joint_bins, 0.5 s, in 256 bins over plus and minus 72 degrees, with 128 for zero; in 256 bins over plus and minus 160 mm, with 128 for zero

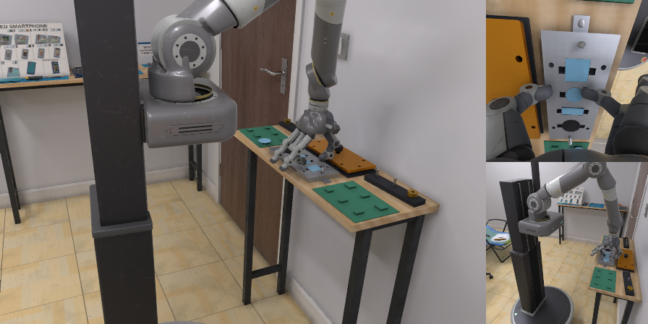R joints -1 52 27 111 -56 33 -131, 508 196 872, 0 0 -100, -100 -10 0, 48, tips 0 -37 158, 30 124 157, 0 34 161, -30 124 157. Torso joints 886. Base. Camera -132 -935 1427, 31 86 -40, 95 -32 3

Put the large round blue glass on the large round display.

124 124 132 130 130 132 131 81 128 128 128 128 128 128 128 128 128 128 128 128 128 128 128 128
